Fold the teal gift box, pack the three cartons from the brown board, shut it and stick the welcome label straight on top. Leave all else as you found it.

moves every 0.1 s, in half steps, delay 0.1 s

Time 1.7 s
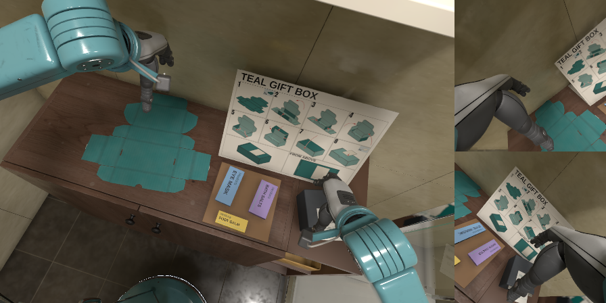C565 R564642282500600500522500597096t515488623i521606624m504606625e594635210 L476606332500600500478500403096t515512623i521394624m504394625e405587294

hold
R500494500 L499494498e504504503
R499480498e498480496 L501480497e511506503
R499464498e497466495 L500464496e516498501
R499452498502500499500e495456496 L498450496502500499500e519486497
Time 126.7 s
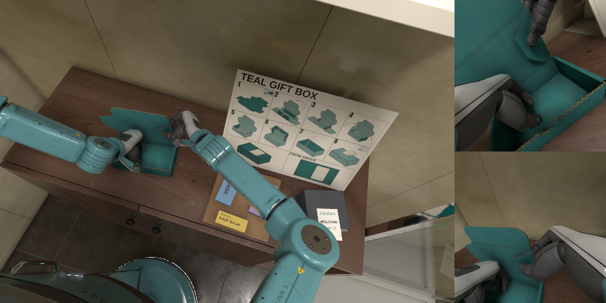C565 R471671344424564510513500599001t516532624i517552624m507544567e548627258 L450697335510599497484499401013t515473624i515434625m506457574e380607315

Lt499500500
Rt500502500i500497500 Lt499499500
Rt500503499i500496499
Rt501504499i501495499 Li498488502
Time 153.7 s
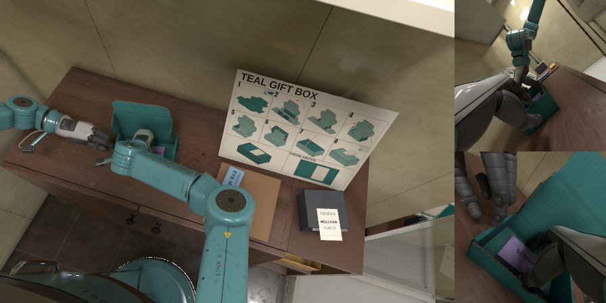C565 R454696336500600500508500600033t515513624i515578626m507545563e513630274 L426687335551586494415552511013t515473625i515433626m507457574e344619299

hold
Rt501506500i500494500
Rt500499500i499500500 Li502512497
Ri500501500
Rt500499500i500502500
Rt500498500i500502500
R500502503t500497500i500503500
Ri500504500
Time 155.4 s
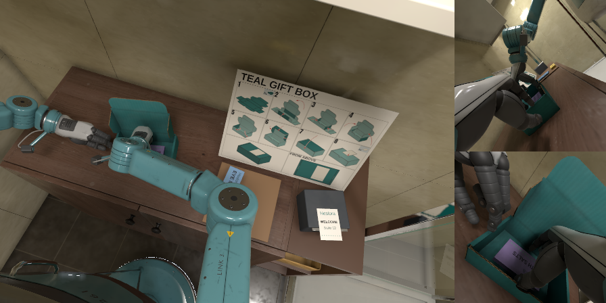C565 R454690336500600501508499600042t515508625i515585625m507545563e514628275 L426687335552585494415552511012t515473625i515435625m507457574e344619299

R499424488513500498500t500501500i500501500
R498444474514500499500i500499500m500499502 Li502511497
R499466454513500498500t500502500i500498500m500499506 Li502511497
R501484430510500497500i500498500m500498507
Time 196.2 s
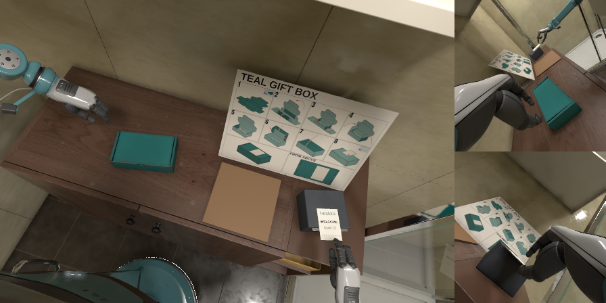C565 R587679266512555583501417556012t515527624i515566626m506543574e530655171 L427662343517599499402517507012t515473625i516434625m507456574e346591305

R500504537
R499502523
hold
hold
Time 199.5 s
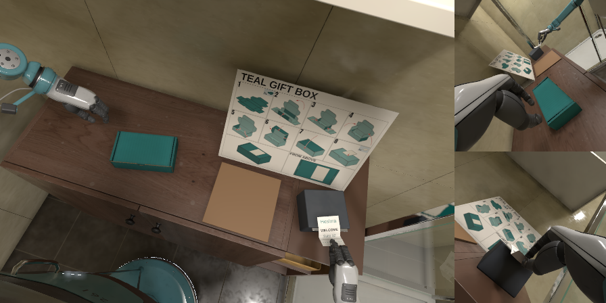C565 R587680264512554583501416555000t515541624i517553626m506544563e529656172 L427662343517598499402517508012t515473625i516434625m507456574e346591305

R498470452e485484469
R496452471i501489496
R490442493
R475454516
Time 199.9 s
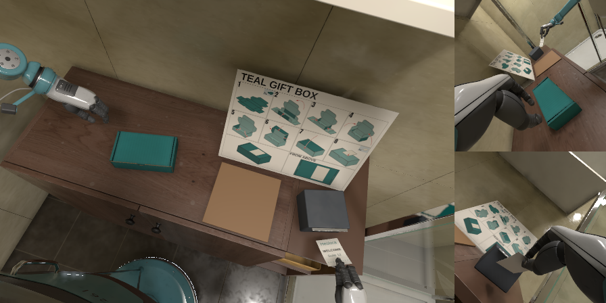C565 R587672254512555583501416555000t515541624i517552625m506545562e526650163 L427662343517598499402517507012t515473625i516434625m507456574e346591305

R456474534
R437488553
R424496565500502500500
R417498570
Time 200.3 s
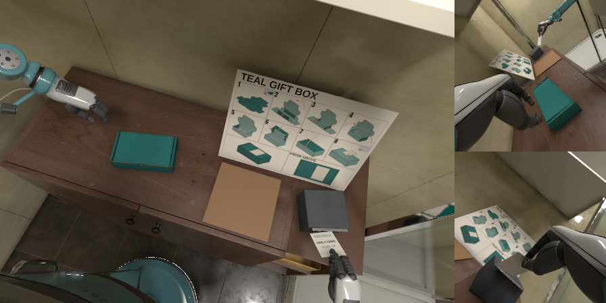C565 R576667263512555583501416555000t515542624i517551625m506545562e522651161 L427662343517599499402517507012t515473625i516434625m507456574e346591305

R414500569
R417498570498500501500e485516513
R417498570498502501500e495514516
R417498570e504512519
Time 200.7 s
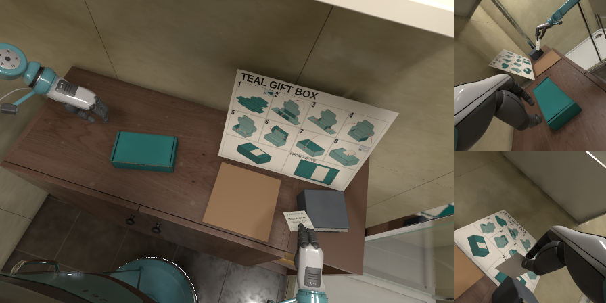C565 R560667276513555582502417556000t515541624i517551625m506545562e519653163 L427662343517599499402517507012t515473625i516434625m507456574e346591305

R416500568499500498500e515514524
R416500568497500500500e525514531
R417498570e534514540
R417498570500502500500e536518553
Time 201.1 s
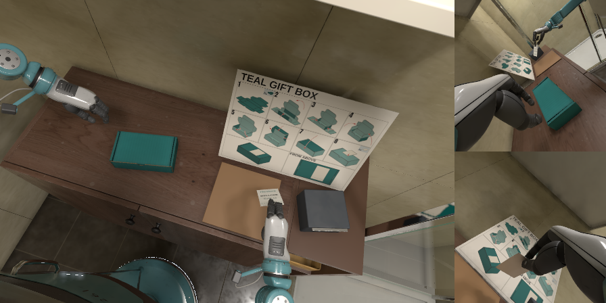C565 R542667291514556581502418557000t515541624i517551625m506545562e521657169 L427662343517599499402517507012t515473625i516434625m507456574e346591305

R416502568e529522563
R416498568e514526571
R414500565498500501500e492530575
R408502557e468532568
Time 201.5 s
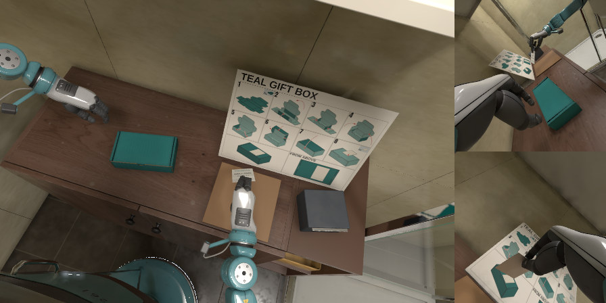C565 R524666306515556581503418556000t515541624i517551625m506545562e526661182 L427662343517599499402517507012t515473625i516434625m507456574e346591305

R404504548e446530559
R399504538t503509497i502491497
R395506532e436520544
R395506529e460514551
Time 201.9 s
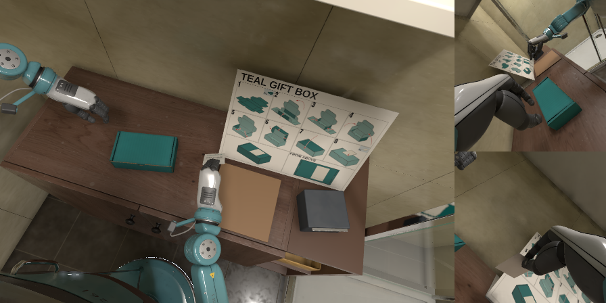C565 R503667317515557581503418557000t515541624i517551625m506545562e515668195 L427662343517599499402517507012t515473625i516434625m507456574e346591305

R396506531e480508561
R396506531e486504569
R397508528e471502566
R403508526e450500554
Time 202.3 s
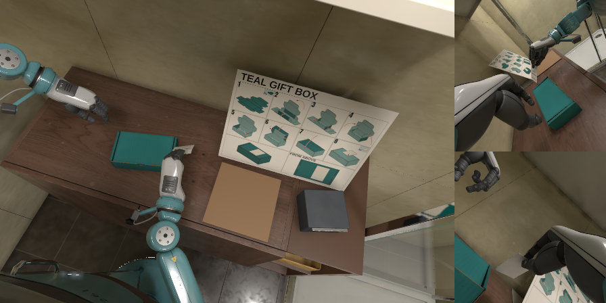C565 R480668324515557581503418557000t515541624i518551626m506545562e508670207 L427662343517599499402517507012t515473625i516434625m507456574e346591305

R413504523e440498541
R432502519e452496532
R452504512e474496529
R475502506e491496519
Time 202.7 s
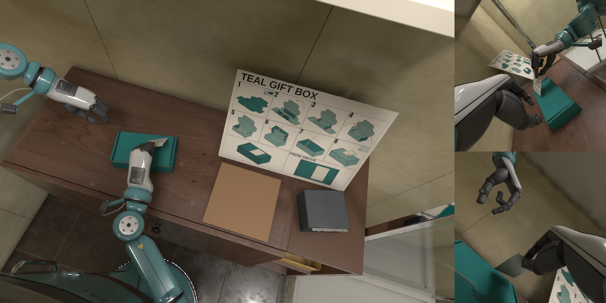C565 R461669329515557581503418557000t515541624i518551626m506545562e497670217 L427662343517599499402517507012t515473625i516434625m507456574e346591305

Re499498508
hold
hold
hold
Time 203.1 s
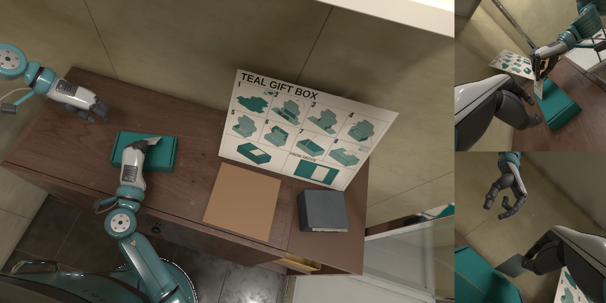C565 R458670329515557581503418557000t515541624i518551626m506545562e496669219 L427662343517598499402517507012t515473625i516434625m507456574e346591305

hold
R500500500e513500511
Re535496531
Re551492547
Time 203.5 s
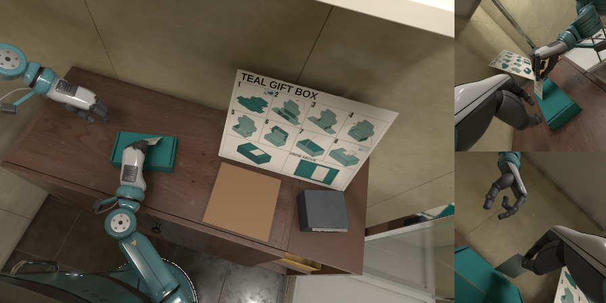C565 R458670329515557581503418557000t515541624i518551626m506545562e500669222 L427662343517598499402517507012t515473625i516434625m507456574e346591305

Re554486555
Rt503509496i500491496e551482557
R500500500497500500500e545476556
R501502502498504504500e530476552 L512500499501500502500
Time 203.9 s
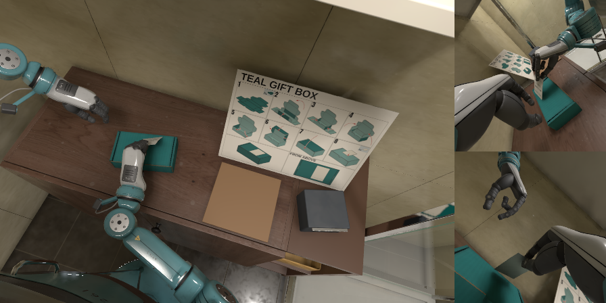C565 R458670329515557581503418557000t515541623i517551625m506545562e508667231 L427662343517599499402517507012t515473625i516434625m507456574e346591305

R500506507499514513500e497486537 L539502499500498507500
R499510508501520519500 L568506498501498512500
R499510506502520520500 L592508498502498516500
R499516498501516519500 L605510498501498519500
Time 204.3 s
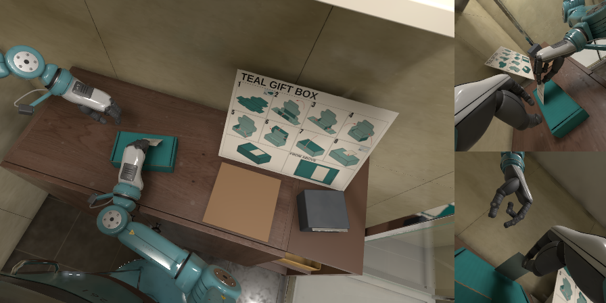C565 R458671331517558580517419556000t515541623i517551625m506545562e509664239 L437663343511599499401511507012t515473625i516434625m507456574e353589309

R498528487500510510500 L603512499501498519500
R500536480 L588522498501498514500
R499542478 L559538499501500509500
R497536482 L532554499
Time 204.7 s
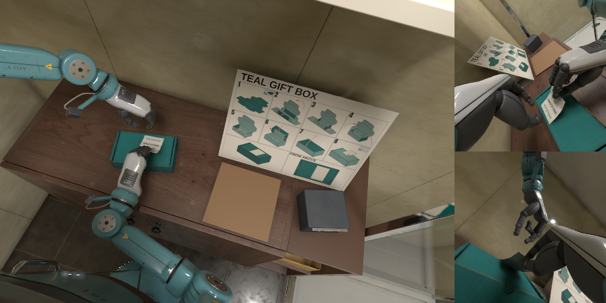C565 R458679327519559579526420554000t515541623i517551625m506545562e504666235 L458668343498600500400498506012t515473625i516434625m507456574e381586316

R499520491 L512564499
L503564500
L500552500
R500500500 L500538500
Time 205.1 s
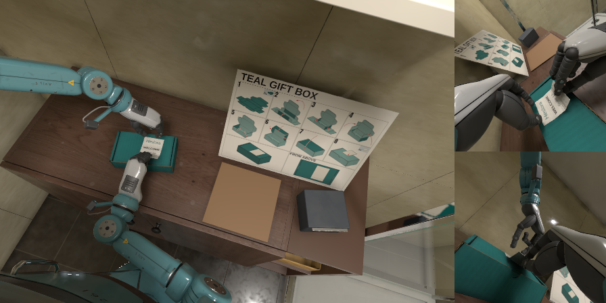C565 R458681326519559579526420554000t515541623i517551625m506545562e504666234 L459680343498600500400498506012t515473625i516434625m507456574e384593316

L500532500
L500526500
L497520500501500502500i499498501
Li499497501
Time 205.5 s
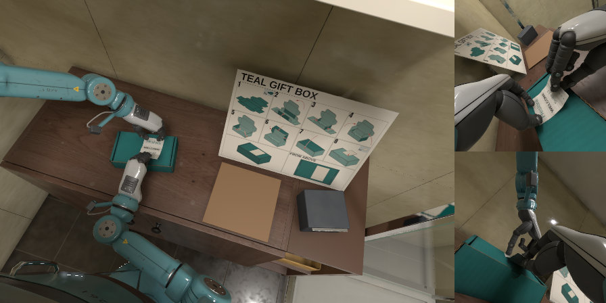C565 R458681326519559579526420554000t515541623i517551625m506545562e504666234 L460684343499600500400499506012t515474625i516436625m507456574e385597316

hold
Lt500498500i499495501
Rt502506498i501495498
Rt500501500i500499500 Lt500498499i498494501
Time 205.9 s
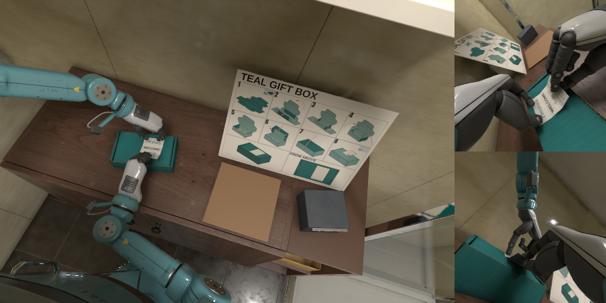C565 R458681326519559579526420554000t515541623i517551625m506545562e504666234 L460684343498600501400498506012t515474625i516436625m507456574e385597316

Rt500499500i500501500 Lt500498499
Rt500498500i500501500 Li498494501
Rt501498500i500502500 Lt500497500i498493502
Rt500497500i499503500 Lt501499500i499493502
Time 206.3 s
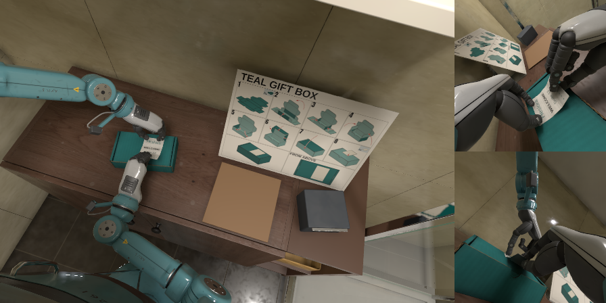C565 R458681326519559579526420554000t515539623i517553625m506545562e504666234 L460684343499600501400499506012t515473624i515436624m507456574e385597316

Rt500493500i499508500m500499503 L496520501t501496499i500500501
Rt500491501m500499504 Lt501492498i501504499m500500497
Rt501491501m500499508 Lt500495499i500502499
Rt501493501m500500505 Lt500499500m500500497
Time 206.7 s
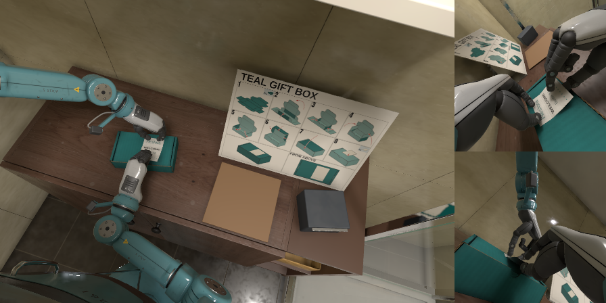C565 R458681326519559579526420554005t514532624i516559625m506544566e504666234 L460684343499600501400499506006t516468623i516439624m507456572e385597316

R499498498m500500504 Li500499501m500500497
R499496491i500501500m500500502 Lt500501501i500500501m500500497
R497494485m500500502 Lt500500501i500501501m500500497
R496496481t500499500m500500502 Li499499501
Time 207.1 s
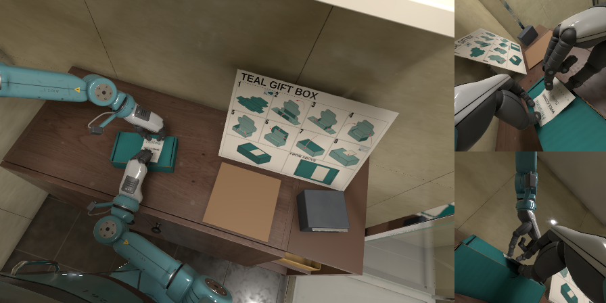C565 R458681325519559579526420554010t516527625i516561625m507544571e504666233 L460684343499600500400499506005t516468623i516439624m507456568e385597316

R495498476t499500500m500500502 Lt499501501i499498501
R499502481t499504500m500500502 Lt499503501i499497501m500500501
R499502481t500505500e510502493 L491520501
R499500478496496498500m500500501 Li499496501m500500502
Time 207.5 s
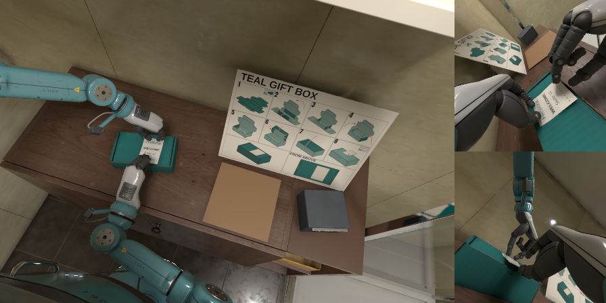C565 R457680320519559579526420554009t515529625i516562625m507544573e505667231 L460684343499600501400499506004t516467624i516439624m507456568e385597316

R502494482489492498500 Lt499504501m500500503
R502490496479484498500t500501500
R503488510472480498500
R504484519470478497500 Lt499505501m499500502
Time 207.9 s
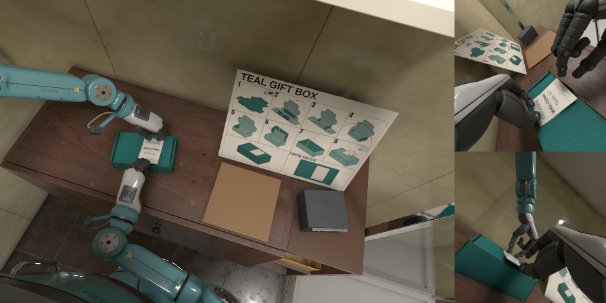C565 R458679317513567573520426565006t516532625i516562625m507544574e509667229 L460684343499600501400499506004t516467624i516439624m507456571e385597316

R504484522470478497500
R503484528473478497500 Li499496501
R503482538480484497500e520478542
R505484551490492500500
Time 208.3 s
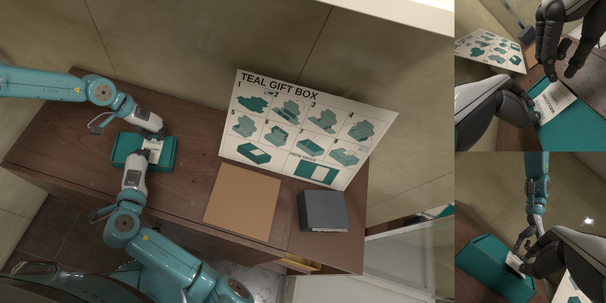C565 R458676322504580559506440580006t516532625i516562625m507544574e516665234 L460684343499600501400499506004t516467624i516439624m506457572e385597316

R505488551
R502494530
Lm500500501
R500502503
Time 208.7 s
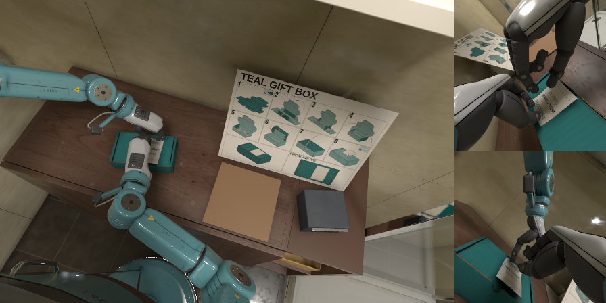C565 R458673329503582557505443582006t516532625i516562625m507544574e516661241 L460684343499600501400499506004t516467624i516439624m506457573e385597316

hold
R499506513
R502514540
R504522556
R503528545
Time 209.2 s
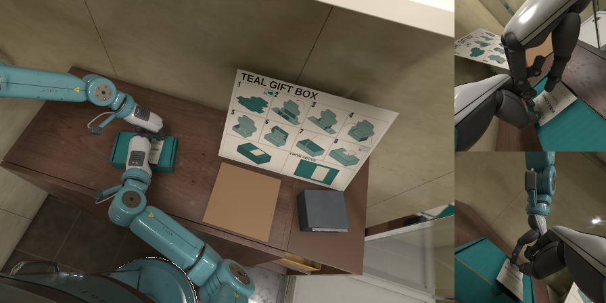C565 R458675333503582557505443582006t516532625i516562625m507544574e515661243 L460684343499600501400499506004t516467624i516439624m506457573e385597316

R503532528 Lt499503501i499498501
R505538516499500498500m499501502e499498506
R503536508
Ri499500500
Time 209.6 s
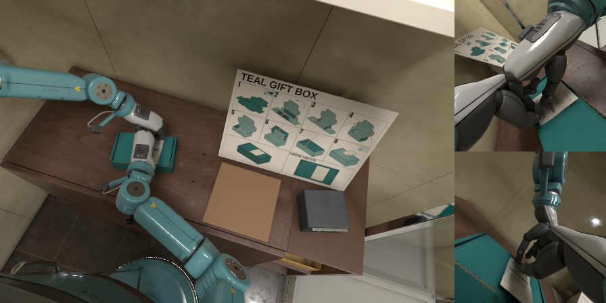C565 R459682339504581558504442581004t516533624i516561625m506544574e513660245 L460684343499600500400499506005t516468624i516439624m506457573e385598316

R502512496
R501510484t499495501
R499510471t499494501m500500499 Lt500505500i500496501
R499510464t499492502
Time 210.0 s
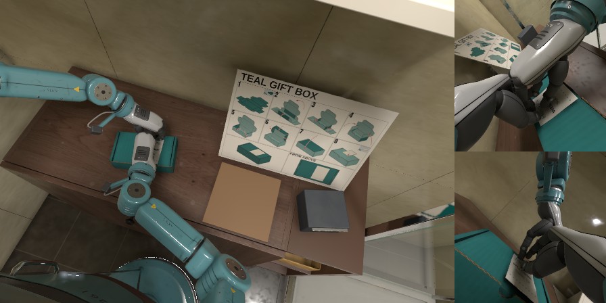C565 R459683338504582558504442581000t516538623i515562625m506544575e513660244 L460684343499600501400499506005t516467624i516439624m506457573e385597316

R499508464t499490502
R497508462t499488503 Lt499503501
R498510467t499487503 L493518493
Rt499487503 L492518481
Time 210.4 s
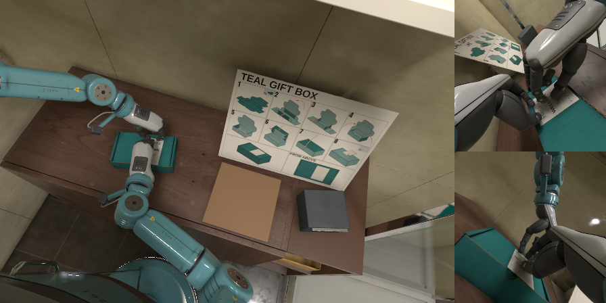C565 R458683330504582558505442581001t515537623i515561625m506544574e515663239 L460684343499600501400499506007t516470623i516439624m506457573e385597316

R501508494t499487503 L492516471
Rt499486503 L491514464
Rt499485503 L493514466
hold
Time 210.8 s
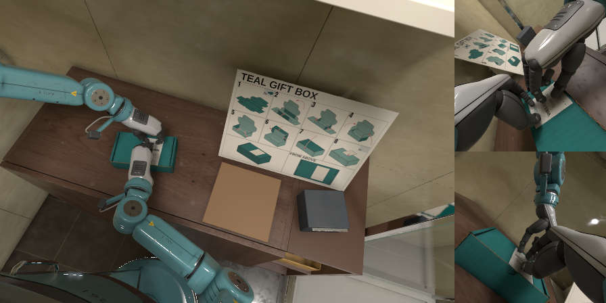C565 R458683329504581558504442581002t515536623i515561625m506544574e515663237 L459684339499600501400499505008t514470624i516437624m506457573e384594316

Rt499485503
Rt499484503
hold
R500502497t499479502i500505500 L496500495t501502500i499496501
R500476497t499471501i500510500e507494510 L496470495t501510501i499489502
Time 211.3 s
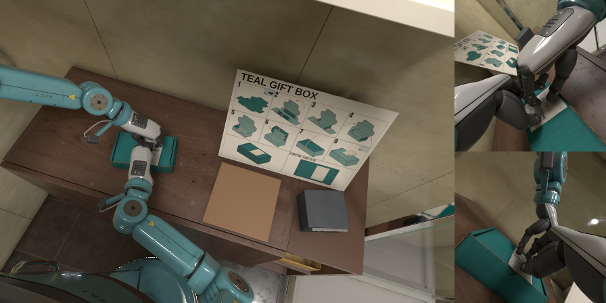C565 R458682329504581558505442581003t515535624i515561625m506544574e515663237 L459684337499600501400499505009t514471624i516437625m506457573e384593316

R505452496t499465498i500515500 L493442497498498501500t500519501i499480501m500500501
R512440496498500501500t500469496i500517500 L480430500498494497500t500522500i500478500
R528442494492498503500t500490498i499518500 L457438502495490494500
R551454495486498505500t500502500i499513500 L428450503493484487500
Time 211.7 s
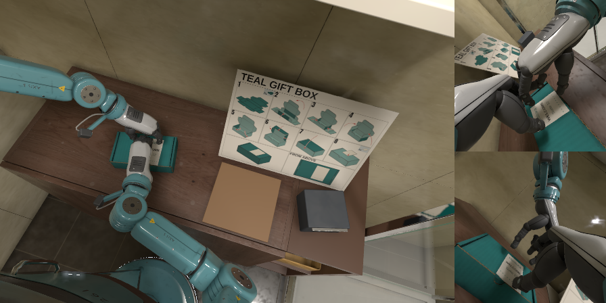C565 R459674328503582557505443582044t515501624i516576625m506544574e517662240 L457674336499600500400499504035t515488625i515418626m506457574e380585315

R571464496480498507500t500508502i500508500e562478507 L407460505493480483500
R602472498476502508500t500505501i496505499e578470503 L388466502491478484500
R597470494474498512500i496503499e579464497 L392462501492478481500i501509501
R595468491475498510500i499500500e575460495 L401464503492478481500i500502500e377530439
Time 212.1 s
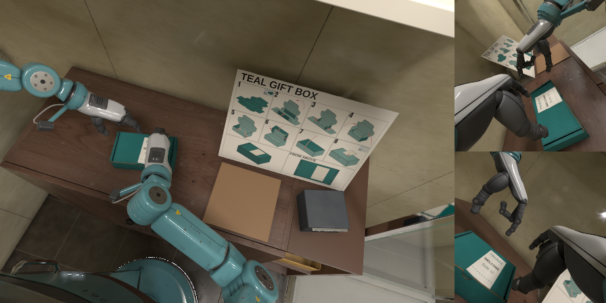C565 R473665326498589546505455589049t515503624i516589626m506544574e529657241 L439664337510599496401509489048t515496624i515409625m506457574e358581309

R590470492477498509500e571458496 L412470502491480484500e394542436
R581474493477498509500 L430478502493484487500e423532445
R573478494480498507500 L454484501495490494500e457518464
R555482495485498506500 L478494501498496497500
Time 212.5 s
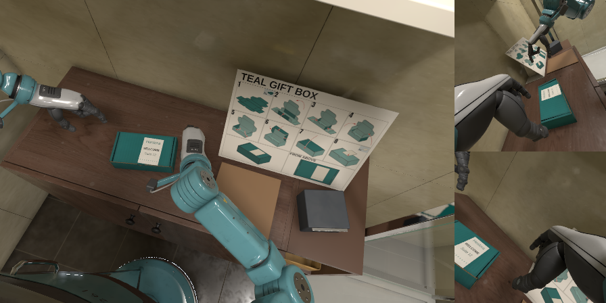C565 R492659324491595529505471596048t515504624i515589625m506544574e545649239 L421657337522597494406520474047t515496624i515411625m506457574e335587296

R538488497490500503500 L496500501
R519496499494500502500
hold
R500500500
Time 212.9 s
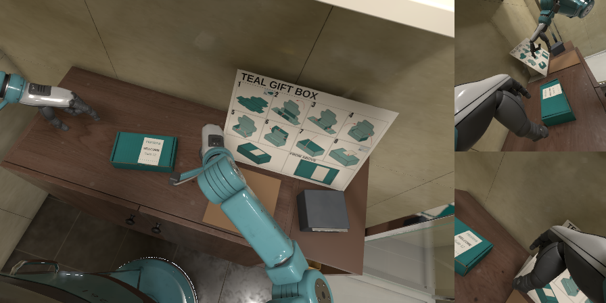C565 R501656323487597521505479598048t515504624i515589625m506544574e551644238 L418656337524597493406521472047t515496624i515411625m506457574e333589294

hold
R490502503502500499500
R467508506506502495500
R444516511513502493500
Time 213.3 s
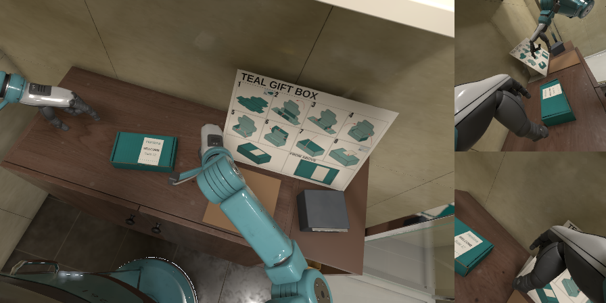C565 R499657323488597522505478597048t515504624i515589625m506544574e550644239 L419656337524597493406521472047t515496624i515411625m506457574e333589294

R420524516519502492500
R406532521520504490500
R399534521520504490500
R399532521522502489500e419532521
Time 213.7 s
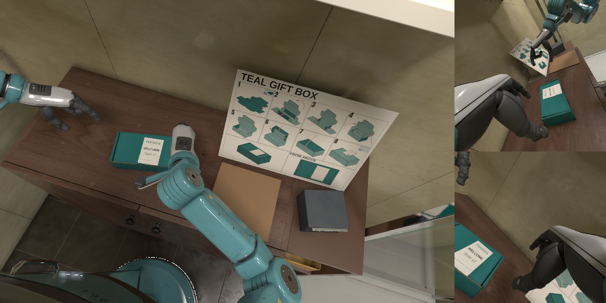C565 R479663328496593536506464593048t515504624i515589625m506544574e533653244 L419656337524597493406521472047t515496624i515411625m506457574e333589294

R402532522522502489500e422526519
R415534519519502492500e429520512
R438538513514502495500e448516500
R465544506509502496500
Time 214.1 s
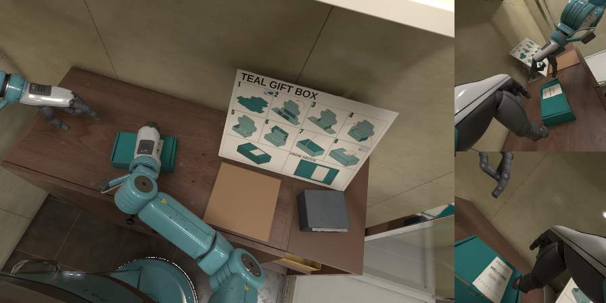C565 R462669332502588548504452588048t515504624i515589625m506544574e521657247 L418656337524597493406521472047t515496624i515411625m506457574e333589294

R487548502
R498544501
R500538500
R500528500
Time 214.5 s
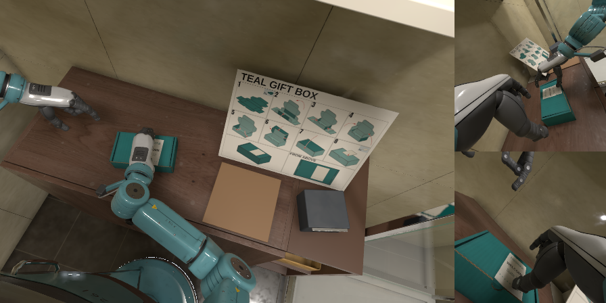C565 R459679333504587550504450586048t515504624i515589625m506544574e516660245 L419656337524597493406521472047t515496624i515411625m506457574e333589294

R502520499
R502518503t502498500
R505518511500500500500t502496500
R505518516t503496500
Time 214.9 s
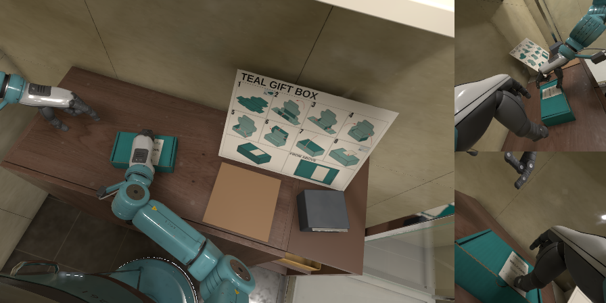C565 R459679333503587550504450587045t513507624i515589625m506544574e515660244 L419656337524597493406521472047t515496624i515411625m506457574e333589294

R506518518t504497500
R505520521t504498501
R505518521
R506518523t503496501
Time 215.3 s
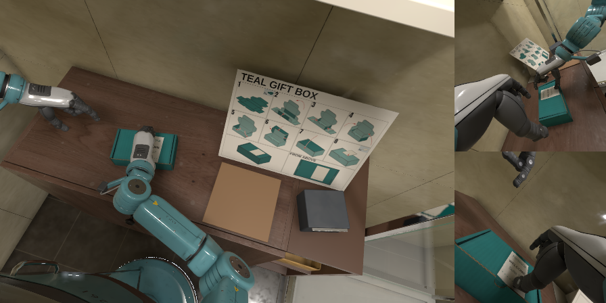C565 R459679336502587549504451587046t515506624i515589625m506544574e515659246 L419656337524597493406521472047t515496624i515411625m506457574e333589294

R506518525t503496500
R506504523e501492512
R508470514e508488514
R515440504503502500500t501499500e515486514
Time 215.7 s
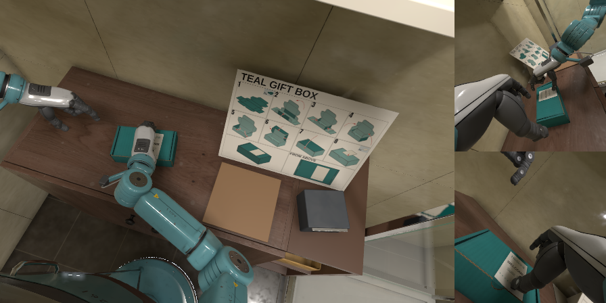C565 R460678339503587549504451587050t517502624i515589626m506544574e514658248 L418656337524597493406521472047t515496624i515411625m506457574e333589294

R531436488497500502500t498502500
R552452477489498505500
R576462472484498509500
R591466466480496510500e584480479
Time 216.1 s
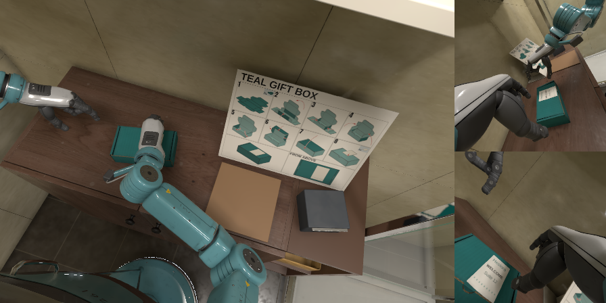C565 R468666336500590544505456589049t516503624i515589625m506544574e521655249 L418656337524597493406521472047t515496624i515411625m506457574e333589294

R598468461480496510500e590472474
R598468461480498510500e586468472
R593472465480498510500
R581476469481498508500
